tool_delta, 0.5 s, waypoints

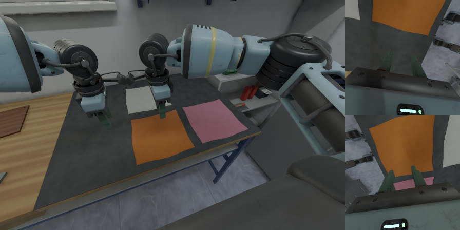R -44 322 347, 0 100 -1, -32 1 95, 45. L -222 319 292, -1 100 0, 31 0 -95, 45. Base. Head -18 45. Camera 483, 0 71 71, 100 0 0

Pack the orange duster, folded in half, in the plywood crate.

R500500500500500500500 L500500500500500500500 B497468500
